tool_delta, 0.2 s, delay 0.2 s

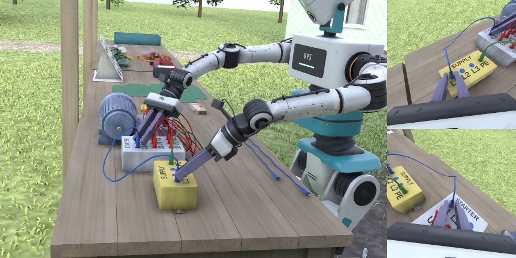R -139 454 1360, -45 70 -55, -78 0 63, 22. L 1 452 1098, -68 71 16, 23 0 97, 22. Base. Camera 1369, 2 29 96, 100 -7 0

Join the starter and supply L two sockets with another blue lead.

R502501468500500500500 L502501476500500500500 B500500500
